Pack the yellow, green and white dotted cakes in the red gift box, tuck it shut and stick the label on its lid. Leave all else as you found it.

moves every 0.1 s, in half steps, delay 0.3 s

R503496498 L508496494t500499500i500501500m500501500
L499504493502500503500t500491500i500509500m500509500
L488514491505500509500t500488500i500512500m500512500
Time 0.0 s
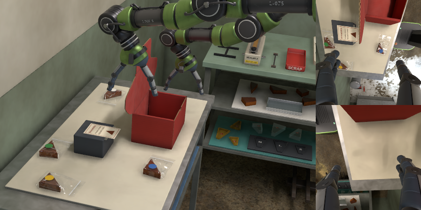C527 R542724734500600500403500522126t500425646i512574647m488574647e596641696 L491680632500600500597500478126t500575645i512426647m488426647e546593597

L469534484509500518500t500489500i500511500m500511500e510574480
L450552476512502529500t500496501i500503501m500503501e512588470
L443568453513506533500t500485502i500511502m500511502e524618453
L444576432514512534500t500496500i500503500m500503500
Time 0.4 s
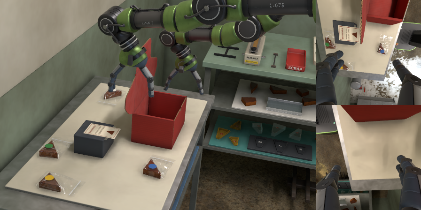C527 R542724735500600500403500522126t500425646i512574647m488574647e596641696 L489681632498600501597502477112t500565646i512436647m488436647e547596597

L453578408512518531500t500488501i500509501m500509501
L468574382508524527500t500506498i500496498m500496498
L485570364503528520500
L502566351500530513500
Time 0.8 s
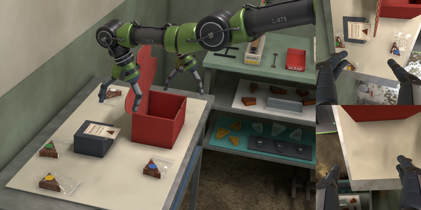C527 R542724735500600500403500522126t500425646i512574647m488574647e595640696 L480692626482598508595520475094t500555647i512444648m488444648e550612591

L514560344496530508500
L523554342495530504500i500499500m500499500
L530550341493530501500
L536546342493528498500
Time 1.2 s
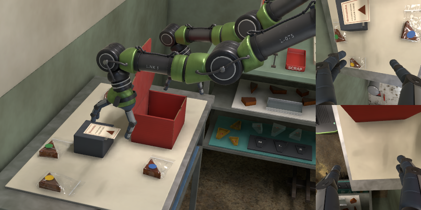C527 R542724734500600500403500522126t500425646i512574647m488574647e595641696 L476703605474595514587530462103t500560645i512440646m488440646e557631578

L540542341492528496500
L545540340492526496500
L547536340492526496500
R503498498 L551534342491524495500
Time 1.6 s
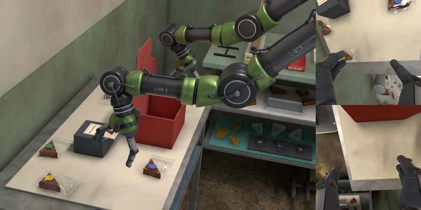C527 R542724734500600500403500522126t500425646i512574647m488574647e595640696 L481711581476596516580529447104t500561645i512440646m488440646e564642567

L553532344491524495500
L555530344489524493500
L555528344489524493500
L558526345487524493500
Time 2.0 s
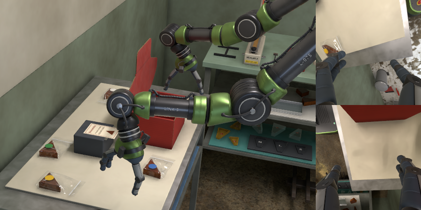C527 R542724734500600500403500522126t500425646i512574647m488574647e595640696 L488717556480597515572525435104t500561645i512440647m488440647e572649557

L561524345487526493500
L562522346488526491500
L565520347487526490500
L565518347487526490500
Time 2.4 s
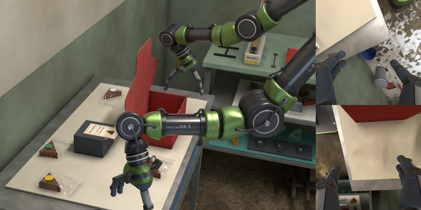C527 R542724734500600500403500522126t500425646i512574647m488574647e595640696 L496722531486598512564518425104t500561645i512440647m488440647e578654549

L568516350486526488500
L565514360489526489500
L557510376489522489500
L547506402491518492500
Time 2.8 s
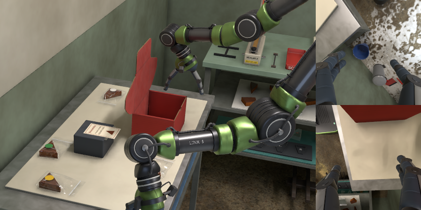C527 R542724734500600500403500522126t500425646i512574647m488574647e595640696 L506725507492599507553510416104t500561645i512440647m488440647e583656542

L535504429492514493500
L522502460
L511500481
hold
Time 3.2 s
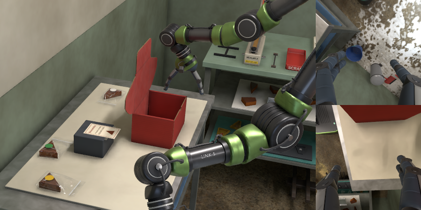C527 R542724734500600500403500522126t500425646i512574647m488574647e595640696 L515727488499600503543503410104t500561645i512440647m488440647e586656536

hold
hold
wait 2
L503498500
L504496502
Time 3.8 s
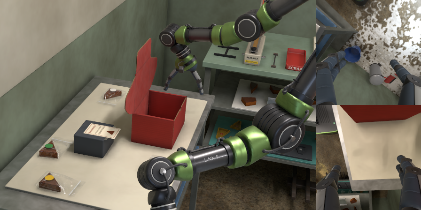C527 R542724734500600500403500522126t500425646i512574647m488574647e595640696 L516728484500600501540501409104t500561645i512440647m488440647e587657535

hold
hold
L503498500
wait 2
B500501499
B502503492
B505507481
B508512468
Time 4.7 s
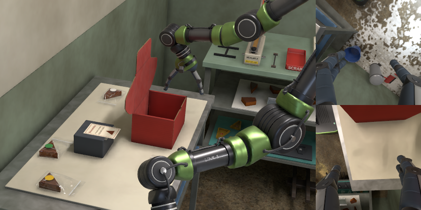C527 R542724734500600500403500522126t500425646i512574647m488574647e595640696 L517727484500600501540501409104t500561645i512440647m488440647e587657535

B510516456
B513520445
B516523436
B518526429
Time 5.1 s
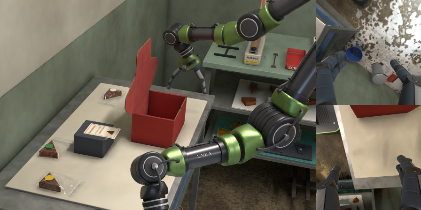C527 R546724738500600500404500527126t500425646i512574647m488574647e597640697 L509727489500600501536501407104t500561645i512440647m488440647e582657537

B519528423
B520529420
B521530418
B521529418
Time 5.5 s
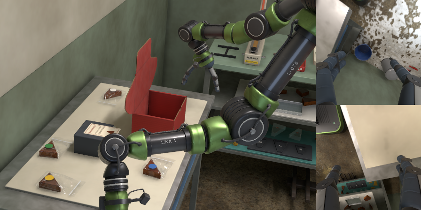C527 R563724748500600500410500543126t500425646i512574647m488574647e606640699 L483727510500600501519501402104t500561645i512440647m488440647e563657544

B520528420
B519527426
B517525432
B515522440
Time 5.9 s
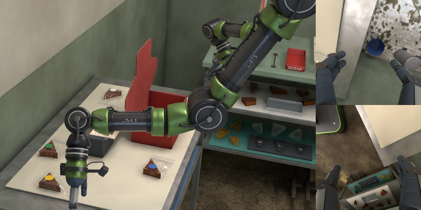C527 R588724757500600500422500563126t500425646i512574647m488574647e619640699 L455727543501600501496501400104t500561645i512440647m488440647e541657558

B512518450
B509514461
B506510473
B504505486
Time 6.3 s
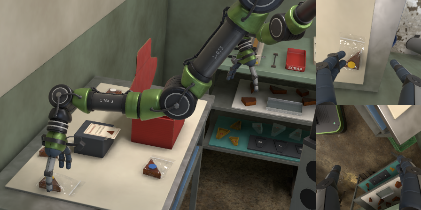C527 R610724760500600500436500577126t500425646i512574647m488574647e629640697 L437728577501600501476501403104t500561645i512440647m488440647e525657574

hold
hold
hold
hold
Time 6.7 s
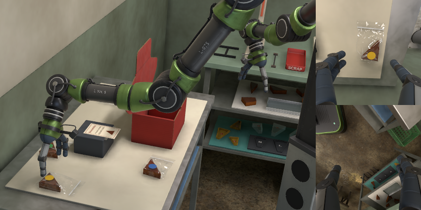C527 R619724760500600500443500582126t500425646i512574647m488574647e633640695 L432728592501600501468501405104t500561645i512440647m488440647e519657582

hold
L500502498
L496518499
L494534499
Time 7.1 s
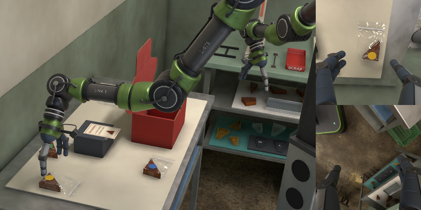C527 R619724760500600500443500582126t500425646i512574647m488574647e633640696 L433727592501600501468501405104t500561645i512440647m488440647e519657582

L492552499
L492560499
L494562499
L496560499
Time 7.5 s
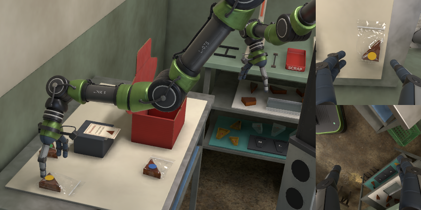C527 R619724760500600500443500582126t500425646i512574647m488574647e633640696 L432730592501600501468501405104t500561645i512440647m488440647e518656583

L498554500
L500548500
L502532498
hold
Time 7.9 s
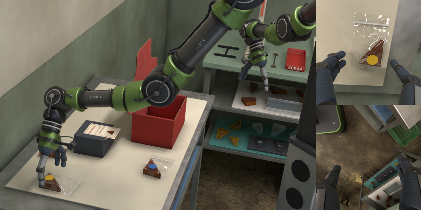C527 R619724760500600500443500582126t500425646i512574647m488574647e633640696 L430739592501600501468501405104t500561645i512440647m488440647e513653584

hold
L504502499
hold
hold
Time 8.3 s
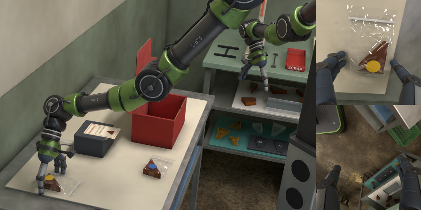C527 R619724760500600500443500582126t500425646i512574647m488574647e633640696 L430745592501600501468501405104t500561645i512440646m488440646e509650585

Lt500491500i500509500m500509500
Lt500487500i500512500m500512500
L502502498t500487500i500513500m500513500
Lt500499501i500513501m500514501
Li500514501m500514501
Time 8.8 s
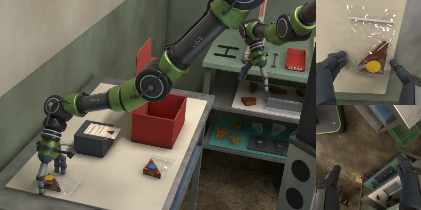C527 R619724760500600500443500582126t500425646i512574647m488574647e633640696 L430746592501600501468501405098t500558645i512442646m488442646e509650585

Li500513501m500513501
Lt500499500i500512500m500512500
L503504496t500497500i500501500m500501500
Lt500492501i500502500m500502500
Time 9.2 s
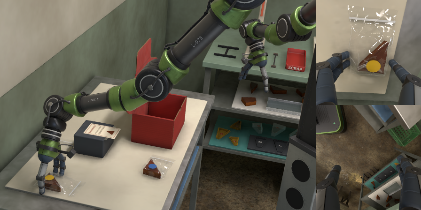C527 R619724760500600500443500582126t500425646i512574647m488574647e633640696 L430745593501600502468502405089t500558645i512451647m488452647e509650585

Lt500489501i500504500m500505500
Lt500489501i500506500
Lt500489501i500507500m500508500
Li500508500
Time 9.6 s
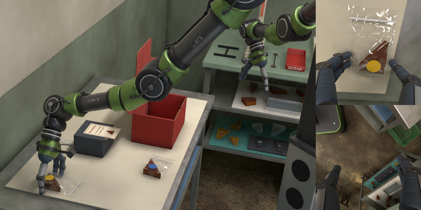C527 R619724760500600500443500582126t500425646i512574647m488574647e633640696 L430745592501600502468502405087t500557645i512453646m488453646e509650585

Lt500489500
Lm500507500
hold
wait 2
Lt500488501i500508500m500507500
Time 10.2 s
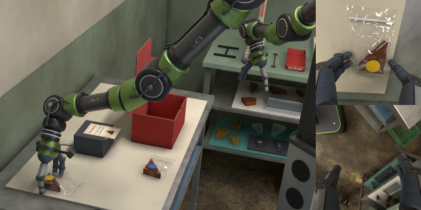C527 R619724760500600500443500582126t500425646i512574647m488574647e633640696 L430745592501600502468502405084t500556645i512454646m488454646e509650585

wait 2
L504482501
L506458501
L519422509498504500500t500487500i500506500m500506500
L538396516496508497500t500490500i500507500m500507500
L572390532495514493500t500491499i500508499m500508499
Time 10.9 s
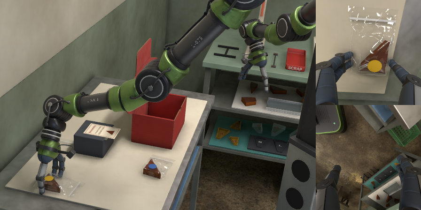C527 R619724760500600500443500582126t500425646i512574647m488574647e633640696 L430745592501600502468502405076t500552646i512459646m488459646e509650585

L604398548494520489500t500491499i500509499m500508499
L628414560494526487500t500491499i500509499m500508499
L639428566494530487500i500508500m500508500
L645436569494534487500m500506500
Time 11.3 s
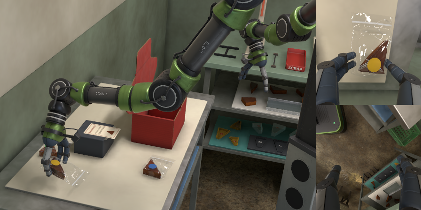C527 R619724760500600500443500582126t500425646i512574647m488574647e633640696 L436730595502600500464500407060t500542645i512464646m488465646e519657583

L646442571496536487500t500496500
L646444573498536488500t500497500m500503500
L646448575500538490500t500498500i500503500
L645450579502540490500t500498500i500502500m500502500
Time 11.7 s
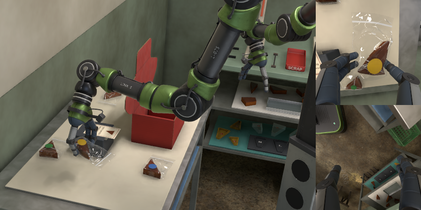C527 R619724760500600500443500582126t500425646i512574647m488574647e633640696 L457719606508600495450500414051t500538645i512469646m488470646e535663582

L645452581503542492500t500499500
L640456586505546493500m500502500
L637458594508550491500i500502500
L624462606508558491500t500498500m500502500
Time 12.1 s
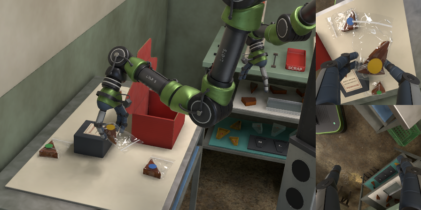C527 R619724760500600500443500582126t500425646i512574647m488574647e633640696 L479711618511599493433502426052t500539645i512469647m488470646e549666579

L614464620509564493500m500502500
L597468634509570495500
L583472646509574497500m500502500
L570480653508574501500
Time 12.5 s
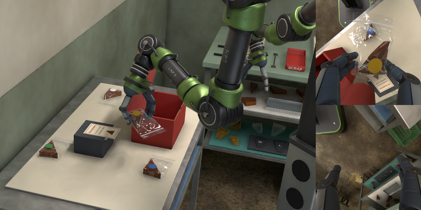C527 R619724760500600500443500582126t500425646i512574647m488574647e633640696 L500704633513599492416507447054t500540645i512468647m488469647e555667577

L559490660507574505500
L546504660509570510500
L535518656510564512500
L523532640513552510500
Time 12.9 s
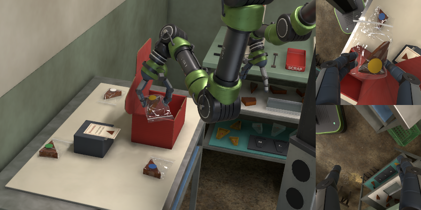C527 R619724760500600500443500582126t500425646i512574647m488574647e633640696 L512700655510599491402508483055t500540645i512468647m488468647e555666584

L515542618513540506500
L507544590514526502500
L505542566512516500500
L502530539
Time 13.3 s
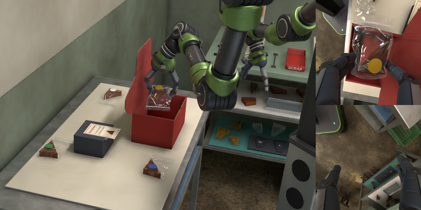C527 R619724760500600500443500582126t500425646i512574647m488574647e633640696 L518703679502600493401503516055t500540645i512468647m488468647e554664596

L501516518506504499500
hold
hold
hold
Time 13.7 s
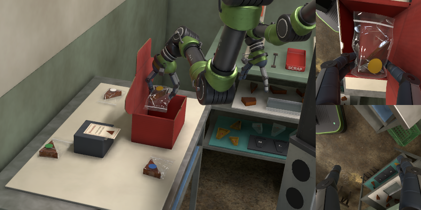C527 R619724760500600500443500582126t500425646i512574647m488574647e633640696 L519710690501600498403501526055t500540645i512468647m488468647e554662602

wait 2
L499498496
hold
L497498493
hold
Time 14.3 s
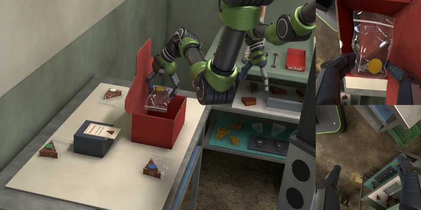C527 R619724760500600500443500582126t500425646i512574647m488574647e633640696 L519710691501600500403501526055t500540645i512468647m488468647e554662602

L499500496
hold
hold
hold
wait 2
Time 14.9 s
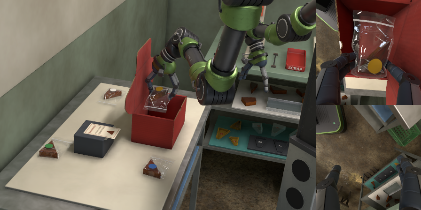C527 R619724760500600500443500582126t500425646i512574647m488574647e633640696 L518710690501600500403501526055t500540645i512468647m488468647e554662601

hold
hold
hold
hold
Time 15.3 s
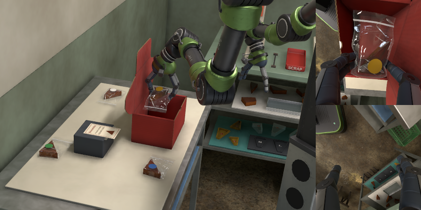C527 R619724760500600500443500582126t500425646i512574647m488574647e633640696 L518710690501600500403501526055t500540645i512468647m488468647e554662601

hold
hold
hold
hold
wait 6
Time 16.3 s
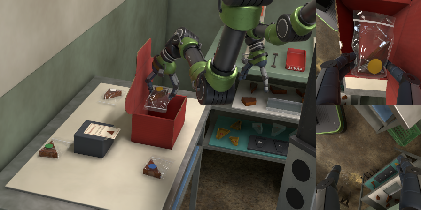C527 R619724760500600500443500582126t500425646i512574647m488574647e633640696 L518710690501600500403501526055t500540645i512468647m488468647e554662601

hold
hold
hold
hold
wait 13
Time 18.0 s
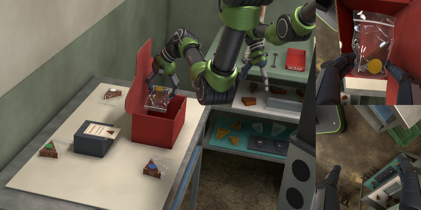C527 R619724760500600500443500582126t500425646i512574647m488574647e633640696 L518710690501600500403501526055t500540645i512468647m488468647e554662601

hold
hold
hold
hold
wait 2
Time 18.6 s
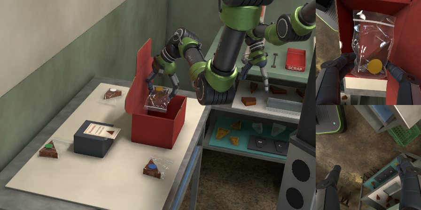C527 R619724760500600500443500582126t500425646i512574647m488574647e633640696 L518710690501600500403501526055t500540645i512468647m488468647e554662601

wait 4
L500514498
L501532496
L501560496
L499580496
L498594498
L498600498
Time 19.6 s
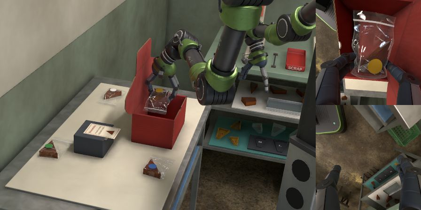C527 R619724760500600500443500582126t500425646i512574647m488574647e633640696 L518713690501600500403501526055t500540645i512468647m488468647e554662601

L500598498
L501592496
L501576496
L501562496t500498500i500502500m500502500
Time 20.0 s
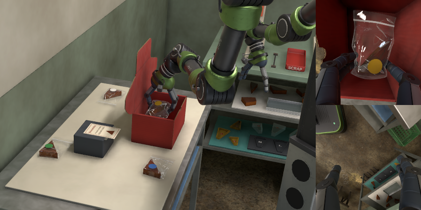C527 R619724760500600500443500582126t500425646i512574647m488574647e633640696 L518728690501600499403501526055t500540645i512468647m488468647e554662602

L501550496t500501500i500497500m500497500
L501540496t500507500i500488500m500488500
L500526498t500510500i500483500m500482500
Lt500509500i500485499m500484499
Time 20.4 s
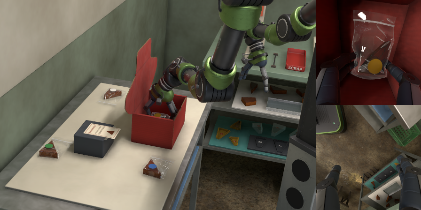C527 R619724760500600500443500582126t500425646i512574647m488574647e633640696 L518740690501600499403501526055t500541646i512468647m488468647e553661604

Lt500507500i500489499
Lt500503500i500496499m500496499
Lt500501500m500499500
Lt500499500
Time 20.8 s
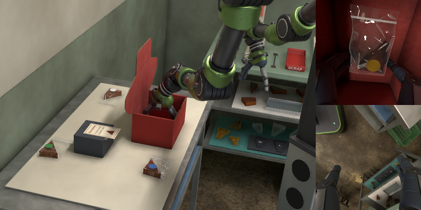C527 R619724760500600500443500582126t500425646i512574647m488574647e633640696 L518744690501600500403501526083t500551646i512451647m488451647e553660606

Lm500501500
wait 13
L499478496
L498452498
L498414498
L500382498
L500356498
